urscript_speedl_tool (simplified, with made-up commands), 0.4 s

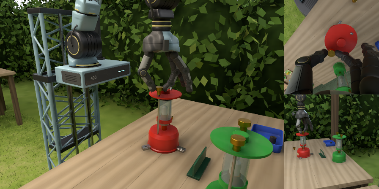R 59 176 647, 0 100 0, 99 0 17, 20, tips 0 -23 175, 30 99 175, 0 20 178, -30 94 176. Camera 426, 0 31 95, 100 0 0

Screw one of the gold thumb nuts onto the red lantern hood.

speedl(in_tool([0.000, 0.002, 0.008, 0.00, 0.00, 0.00]), a=5)
rq_move(247)
set_thumb([0.000, 0.000, 0.000])
set_index([0.000, 0.000, 0.000])
set_middle([0.000, 0.000, 0.000])
set_ring([0.000, 0.000, 0.000])
